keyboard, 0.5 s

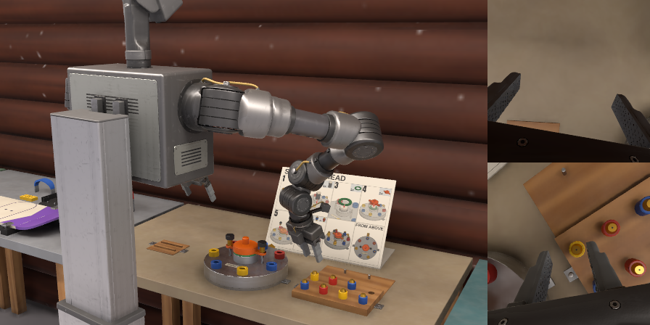R 206 689 1660, 29 92 28, 62 4 -78, 42. L -162 615 2050, 29 88 37, 79 0 -62, 110. Base. Camera 788, 0 23 97, 100 1 0

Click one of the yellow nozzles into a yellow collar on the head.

R> d4 f20 s1 q8 l3
